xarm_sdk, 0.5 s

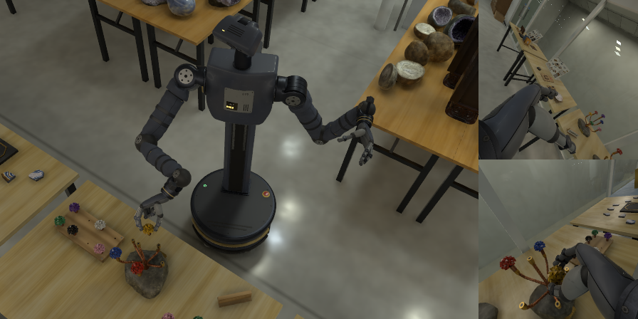R 679 -256 224, 78 4 -62, 7 -100 2, 36, tips 14 21 124, 24 70 126, 7 73 125, -11 43 56, -22 42 51. L 320 466 405, 69 -70 -18, -70 -71 4, 96, tips 15 12 123, 21 -106 124, 4 -106 125, -13 -107 122, -28 -104 102. Base. Camera 1415 115 1618, -62 -4 -78, -13 99 5
right.set_servo_cartesian([678.7, -255.9, 224.2, 177.7, -51.3, 6.0])
right.set_gripper_position(319)
right.move_thumb(14.4, 20.6, 123.9)
right.move_index(24.0, 70.1, 125.6)
right.move_middle(6.5, 73.3, 125.3)
right.move_ring(-10.5, 42.7, 55.8)
right.move_little(-22.1, 42.0, 50.8)
left.set_servo_cartesian([319.9, 465.6, 404.6, 167.4, -79.4, -32.4])
left.set_gripper_position(850)
left.move_thumb(15.0, 12.0, 123.1)
left.move_index(21.1, -105.6, 124.2)
left.move_middle(4.0, -106.2, 125.3)
left.move_ring(-12.6, -106.9, 121.5)
left.move_little(-28.2, -104.4, 102.2)
base.move(0.0, 0.0, 0.0)

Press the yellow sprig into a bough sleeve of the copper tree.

right.set_servo_cartesian([714.3, -204.5, 233.0, 177.3, -50.9, 12.6])
right.set_gripper_position(183)
right.move_thumb(16.2, 31.6, 122.5)
right.move_index(23.0, 63.1, 123.6)
right.move_middle(6.5, 67.3, 123.3)
right.move_ring(-10.7, 42.8, 55.4)
right.move_little(-21.3, 41.3, 50.7)
left.set_servo_cartesian([319.9, 465.6, 404.7, 167.4, -79.4, -32.5])
